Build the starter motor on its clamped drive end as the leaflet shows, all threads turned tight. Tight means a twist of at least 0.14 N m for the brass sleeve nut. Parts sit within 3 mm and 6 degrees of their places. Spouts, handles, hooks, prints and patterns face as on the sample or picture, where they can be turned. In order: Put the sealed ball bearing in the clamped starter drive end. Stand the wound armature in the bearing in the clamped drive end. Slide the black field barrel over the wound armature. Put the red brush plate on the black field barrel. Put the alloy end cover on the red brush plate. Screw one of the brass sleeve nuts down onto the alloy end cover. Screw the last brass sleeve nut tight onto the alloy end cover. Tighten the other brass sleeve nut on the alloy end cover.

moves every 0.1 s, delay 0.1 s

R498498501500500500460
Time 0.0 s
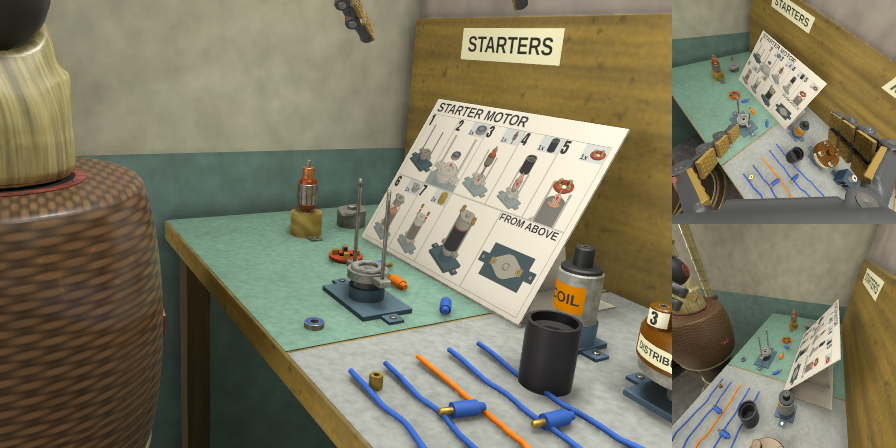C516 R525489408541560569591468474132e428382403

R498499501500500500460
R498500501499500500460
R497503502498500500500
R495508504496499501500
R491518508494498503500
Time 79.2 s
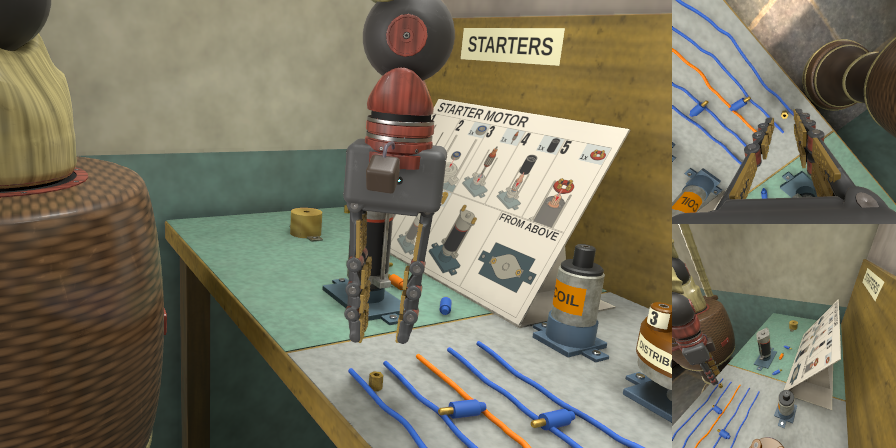C516 R517565398500600500402500520032e469403404

hold
hold
R499500500
R499502501500499500500
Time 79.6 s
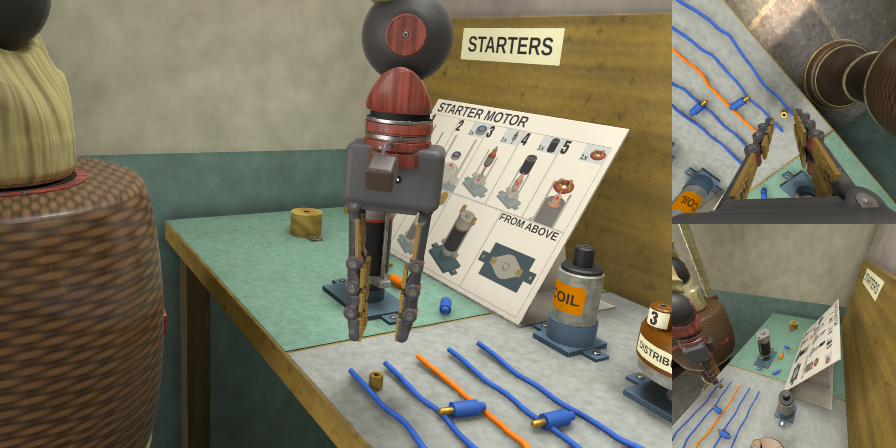C516 R517565398500600500402500520032e469403404

R499510502500498500500
R499517503
R499523503500498500500
R500523503
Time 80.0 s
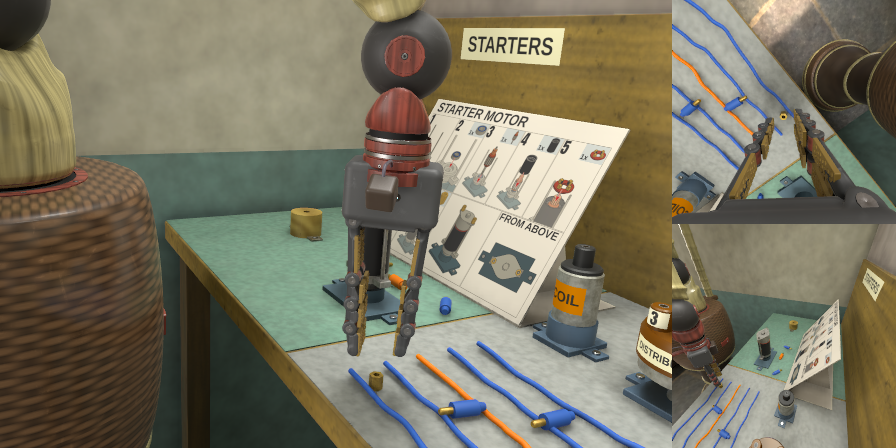C516 R517573399499600500401499517032e474407404

R499519502
R498512501
R499505500
R499502500500500499500
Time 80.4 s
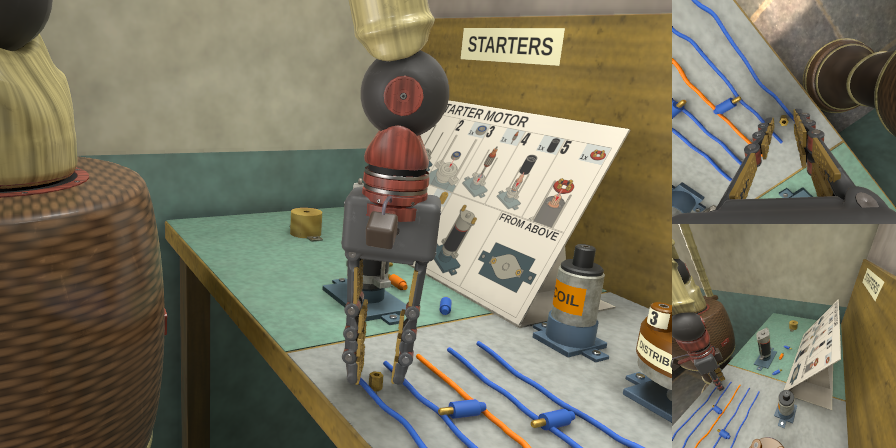C516 R517578399499600500401499517032e478411404

hold
hold
R499498500
hold
R498498500500500500475
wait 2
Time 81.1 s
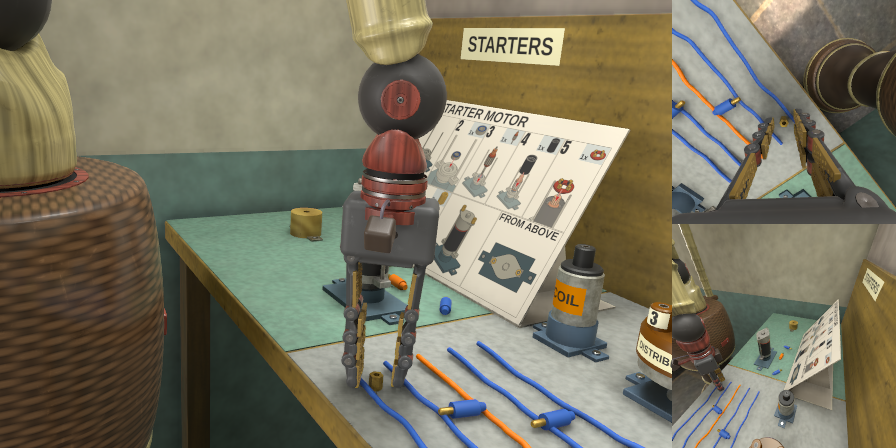C516 R517578399500600500401500517032e479412404

hold
hold
hold
hold
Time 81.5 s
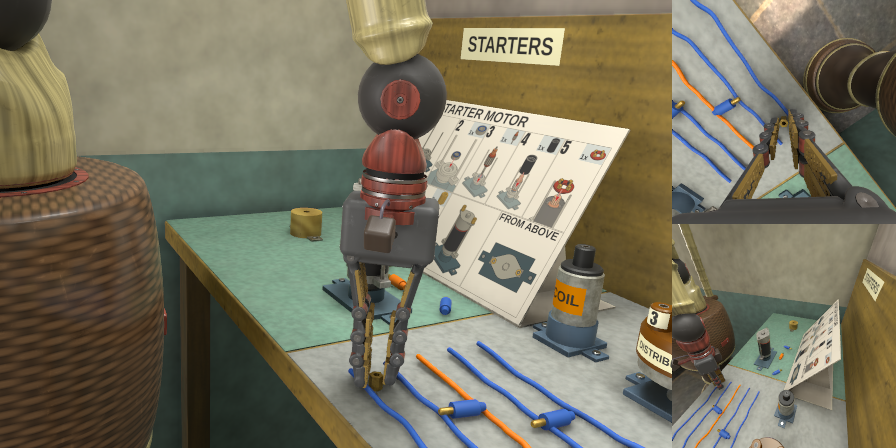C516 R517578399500600500401500517013e479412404

hold
hold
hold
hold
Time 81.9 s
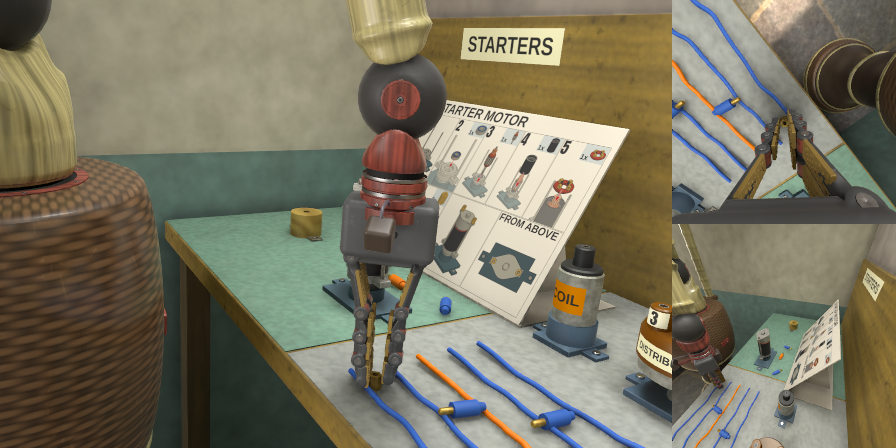C516 R517578399500600500401500517012e479412404

hold
R499498501
R499497501
R499495501
R499492502500498500500
R499488504500496500500
